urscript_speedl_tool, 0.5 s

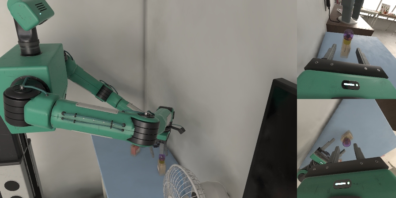R 86 810 1025, -1 100 2, -30 1 -96, 46. L 73 892 1078, 18 27 -94, -98 0 -19, 66. Base. Camera 975, 1 46 89, 100 -1 0

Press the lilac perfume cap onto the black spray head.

speedl(in_tool([-0.001, 0.000, -0.053, 0.00, 0.00, 0.00]), a=5) # right
rq_move(148) # right
speedl(in_tool([0.035, 0.000, -0.063, 0.00, 0.00, 0.00]), a=5) # left
rq_move(102) # left
set_base([0.000, 0.000, 0.000])
